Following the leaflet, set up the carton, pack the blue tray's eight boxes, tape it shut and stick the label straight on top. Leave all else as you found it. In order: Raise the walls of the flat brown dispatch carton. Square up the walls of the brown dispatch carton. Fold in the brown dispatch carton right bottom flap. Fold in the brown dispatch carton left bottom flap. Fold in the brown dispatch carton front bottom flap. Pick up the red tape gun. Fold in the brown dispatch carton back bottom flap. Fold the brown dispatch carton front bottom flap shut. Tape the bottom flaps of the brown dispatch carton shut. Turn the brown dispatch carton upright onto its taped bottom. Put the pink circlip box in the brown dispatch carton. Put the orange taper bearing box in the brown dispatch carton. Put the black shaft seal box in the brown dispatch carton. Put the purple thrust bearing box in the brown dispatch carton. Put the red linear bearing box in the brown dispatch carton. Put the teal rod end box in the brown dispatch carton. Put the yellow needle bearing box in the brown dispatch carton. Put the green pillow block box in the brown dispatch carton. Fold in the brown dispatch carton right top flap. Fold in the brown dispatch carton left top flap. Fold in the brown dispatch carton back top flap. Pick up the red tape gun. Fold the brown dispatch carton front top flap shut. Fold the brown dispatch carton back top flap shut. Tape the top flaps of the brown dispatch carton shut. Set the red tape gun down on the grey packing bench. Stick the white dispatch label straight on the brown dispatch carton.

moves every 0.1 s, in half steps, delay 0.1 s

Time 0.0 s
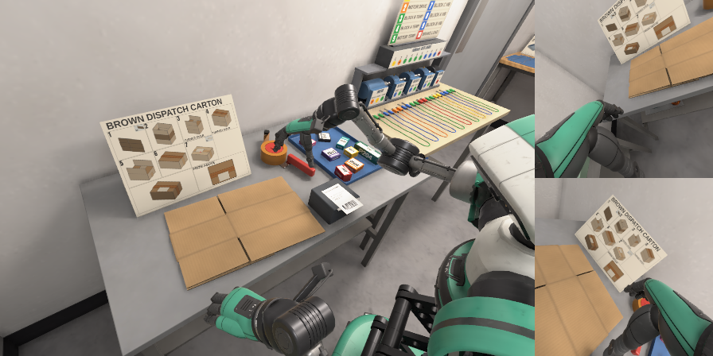C541 R527618407500600500418500558096t515488623i521606624m504606625r487607622l472604602e610621419 L501642303501600500581499442096t515512623i521394624m504394625r487393622l472396602e547650233

hold
B503504497
B510515490
B518528482
B525538476
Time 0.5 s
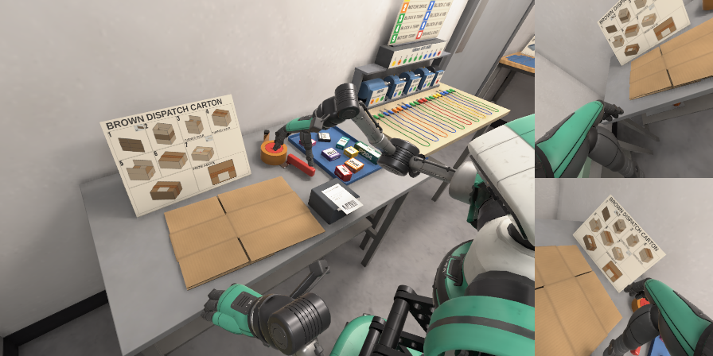C541 R526617408500600499419500559096t515488623i521606624m504606625r487607622l472604602e608621418 L498641304500600499580500440096t515512623i521394624m504394625r487393622l472396602e544650233

B528542474
R497500500 B527540474
B521532479
B512519487
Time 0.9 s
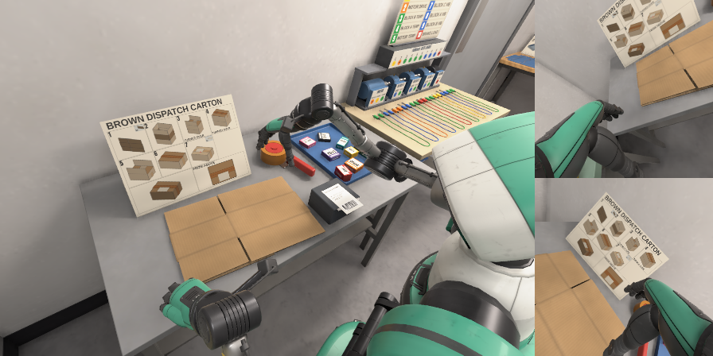C541 R513618408501600500424501565096t515488623i521606624m504606625r487607622l472604602e598621413 L477642307501600500575499434096t515512623i521394624m504394625r487393622l472396602e521650233

L508494501
B501501499
B501501500
B501503499
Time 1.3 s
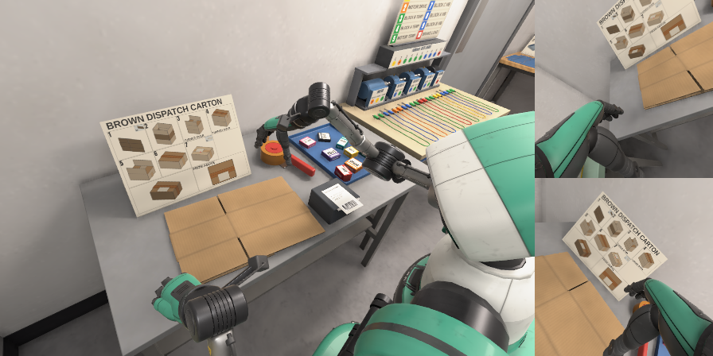C541 R513617409500600500425500566096t515488623i521606624m504606625r487607622l472604602e595621412 L475641308500600500574500433096t515512623i521394624m504394625r487393622l472396602e514650233

B502504498
B503504498
B503504497
B503505496
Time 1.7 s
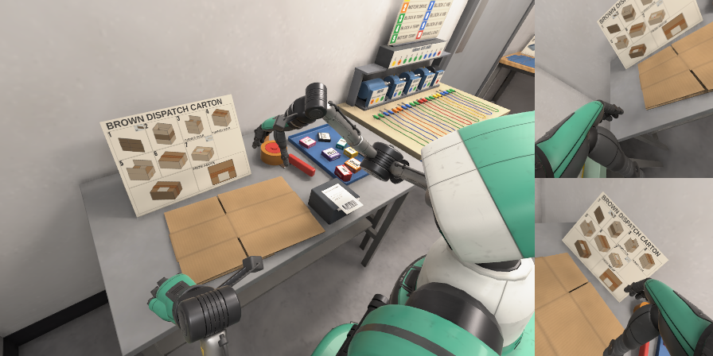C541 R511618409500600500425501566096t515488623i521606624m504606625r487607622l472604602e594621412 L473642308501600500574499433096t515512623i521394624m504394625r487393622l472396602e512650233

B503506496
B504507496
B505507496
B505508495
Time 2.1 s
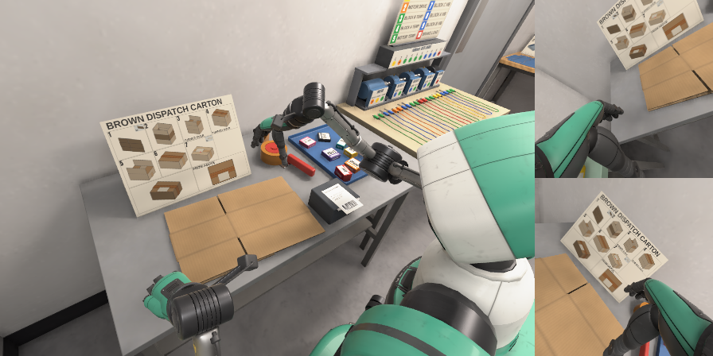C541 R510617409500600500426500567096t515488623i521606624m504606625r487607622l472604602e593621411 L470642309501600500573499432096t515512623i521394624m504394625r487393622l472396602e508650234

B505508495
B505508494
B506509495
B506510494
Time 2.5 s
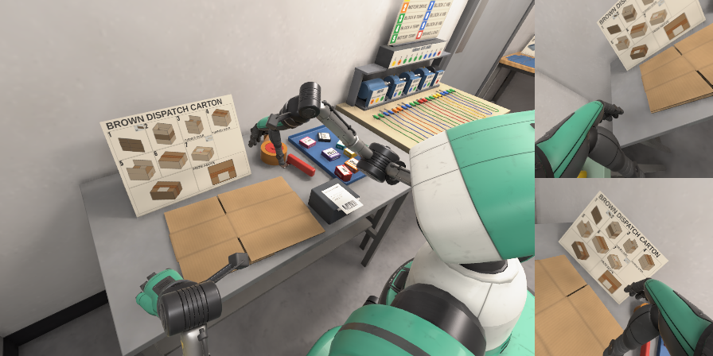C541 R507618410500600500427500569096t515488623i521606624m504606625r487607622l472604602e590621410 L466642310500600500572499431096t515512623i521394624m504394625r487393622l472396602e502650234

B506509494
B506509494
B506509494
B506510494
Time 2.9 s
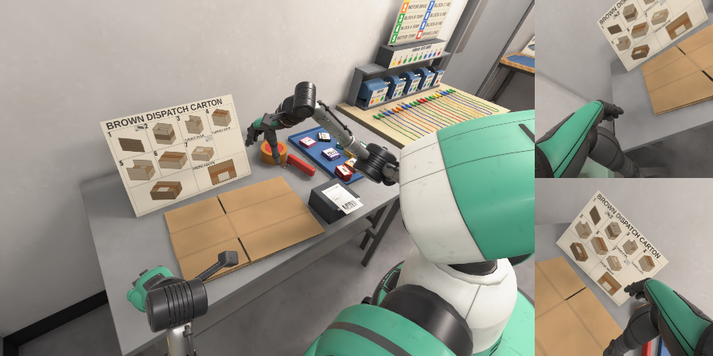C541 R505618410500600500428501570096t515488623i521606624m504606625r487607622l472604602e588621409 L462642311500600500571499429096t515512623i521394624m504394625r487393622l472396602e497650235

B506509494
B506509494
B506509494
B505509495
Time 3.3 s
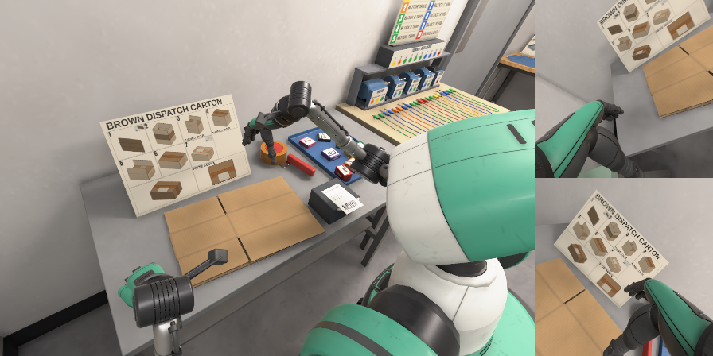C541 R502618411500600500429501571096t515488623i521606624m504606625r487607622l472604602e586621408 L458642312501600500570499428096t515512623i521394624m504394625r487393622l472396602e493650235

B505508495
B505508495
B505507495
B504507496
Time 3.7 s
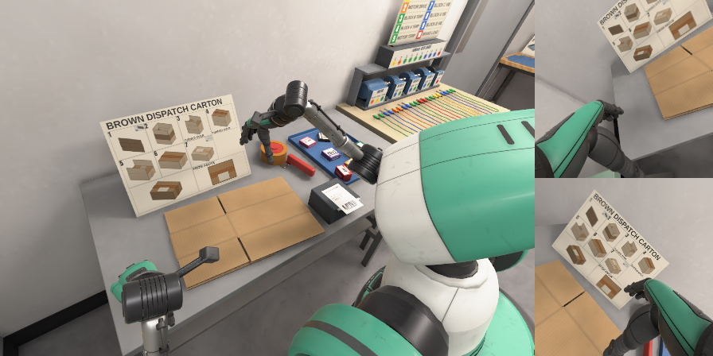C541 R500618411500600500431500572096t515488623i521606624m504606625r487607622l472604602e584621407 L455642313500600500569499427096t515512623i521394624m504394625r487393622l472396602e488650236

B504506496
B503505497
B503504497
B502504498
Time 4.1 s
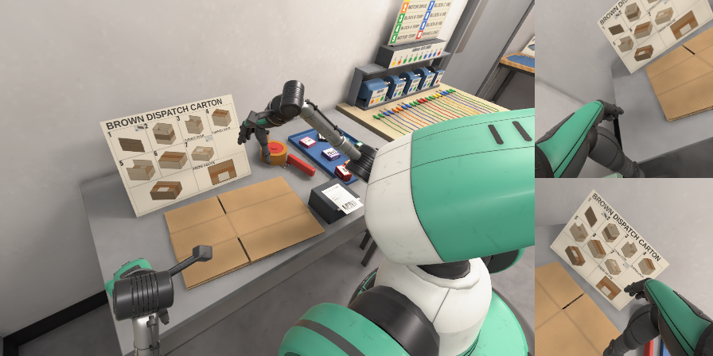C541 R499618412500600500431501573096t515488623i521606624m504606625r487607622l472604602e582621407 L452642314501600500568499427096t515512623i521394624m504394625r487393622l472396602e483650237

B502503498
B501502499
B501502499
hold
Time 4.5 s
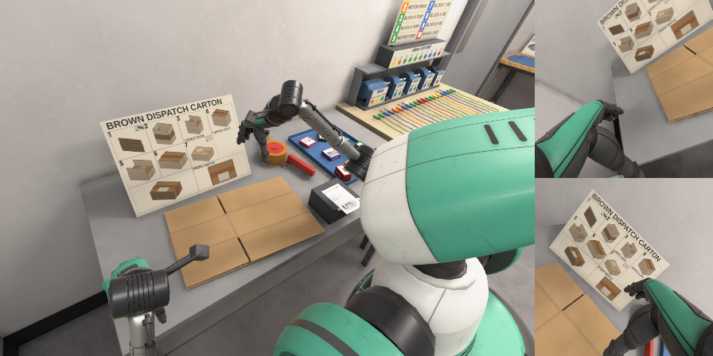C541 R498618412500600500432501573096t515488623i521606624m504606625r487607622l472604602e581621407 L451642315501600500568499426096t515512623i521394624m504394625r487393622l472396602e482650237

hold
hold
hold
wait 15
R502494499 L500496500
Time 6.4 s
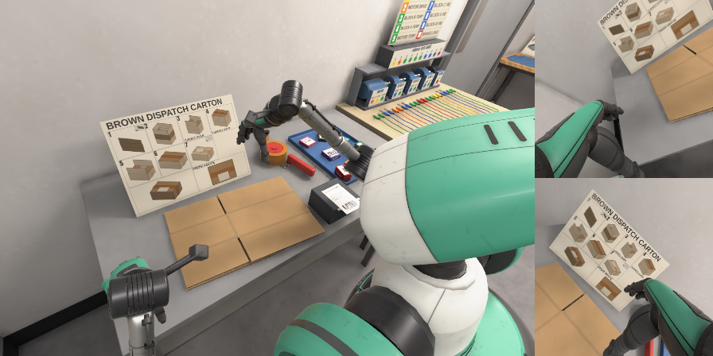C541 R498618412500600500432501573096t515488623i521606624m504606625r487607622l472604602e581621407 L451642315501600500568499426096t515512623i521394624m504394625r487393622l472396602e482650237

R502482499e495492491 L502484499e501482494
R502466499501500502500e496478482 L502468499501500502500e503462490
R502450496e498464478 L503452498e504446489
R505444496e497456477 L503444498e501442492
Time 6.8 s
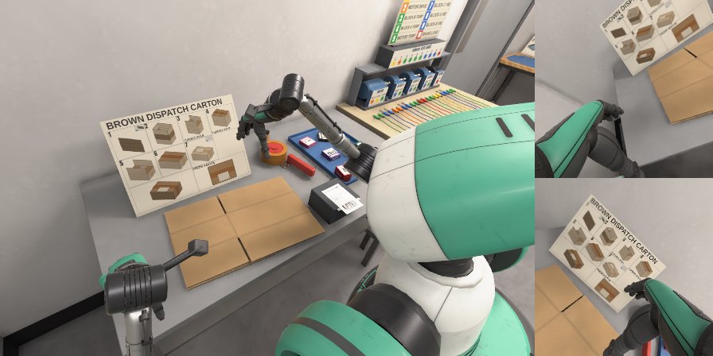C541 R498612412500600500432500573096t515488623i521606624m504606625r487607622l472604602e580619405 L451637315500600500567500426096t515512623i521394624m504394625r487393622l472396602e482647236

R502444499e498452478 L502444499e499440493
R498454501e501454482 L498452501e504444492
R498458501e502458480 L498456501e504448492
R500458500e504458482 L500458500e507450492
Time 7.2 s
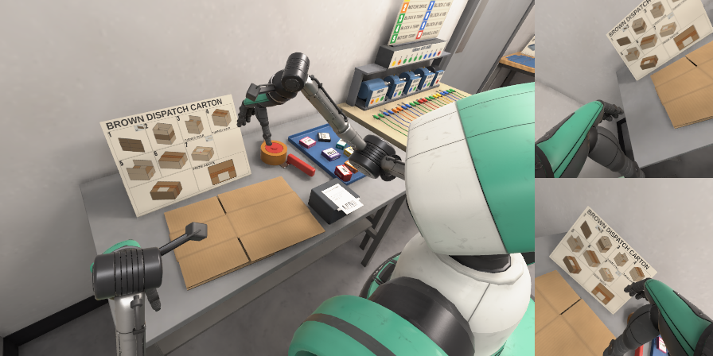C541 R498601411500600500432500573096t515488623i521606624m504606625r487607622l472604602e580609401 L451626314500600500568500426096t515512623i521394624m504394625r487393622l472396602e482634234

R500460500e505458483 L502460499e508450491
R500460500e505458483 L500460500e507450492
R501460502e502458483 L500458500e504448492
R500460503e499460483 L498458501e503450495
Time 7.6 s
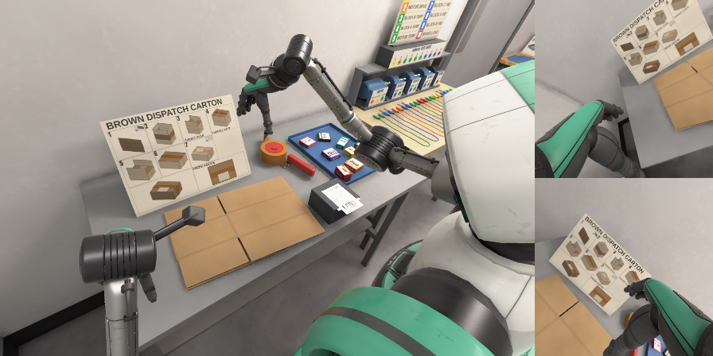C541 R498592411500600500432500573096t515488623i521606624m504606625r487607622l472604602e580600397 L451617314500600500568500426096t515512623i521394624m504394625r487393622l472396602e483623233

R498464501e498464481 L500462500e505452493
R498472501e501468482 L498470501e508454491
R500486500499500498500e500480484 L500484500499500498500e508466491
Re499496488 Le503484495
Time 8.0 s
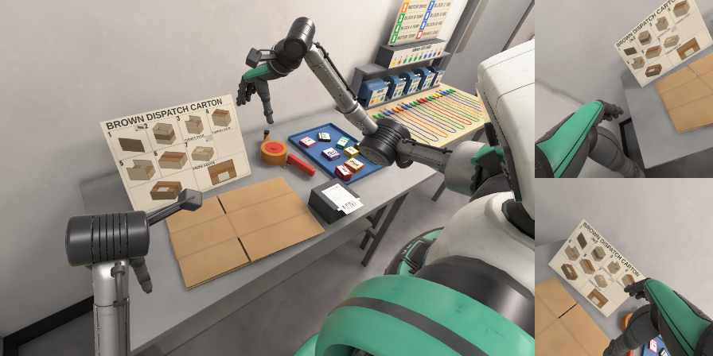C541 R498586412500600500432500573096t515488623i521606624m504606625r487607622l472604602e580592393 L451610314500600500568500426096t515512623i521394624m504394625r487393622l472396602e484613231

L501502502
R498500501
R498496501
hold
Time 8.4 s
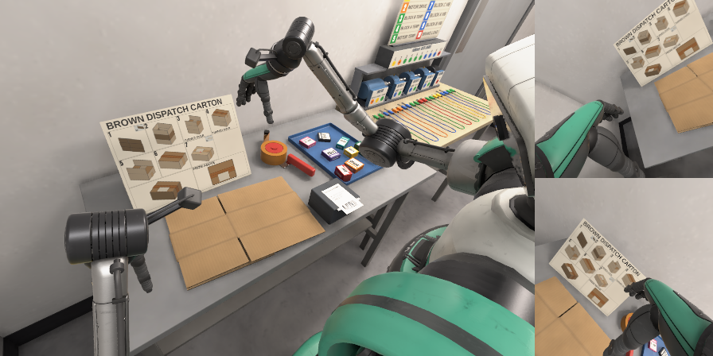C541 R498586412501600499432501573096t515488623i521606624m504606625r487607622l472604602e580592392 L451610315501600499568499426096t515512623i521394624m504394625r487393622l472396602e484611231

B502503498
B507512493
B516524485
B524536477
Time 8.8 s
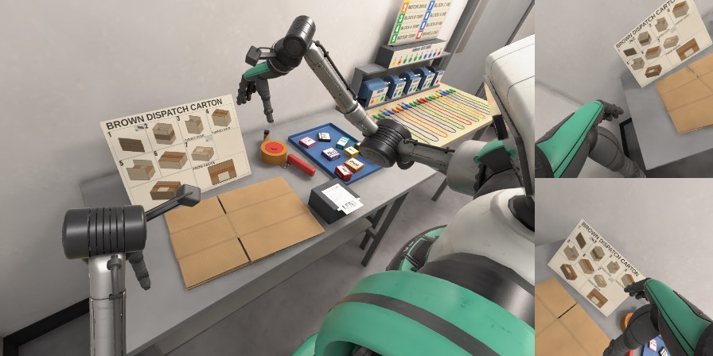C541 R498585412500600499433500574096t515488623i521606624m504606625r487607622l472604602e578592391 L449609316500600499567500425096t515512623i521394624m504394625r487393622l472396602e482611231

B529544472
B531547470
B530544471
B525537475
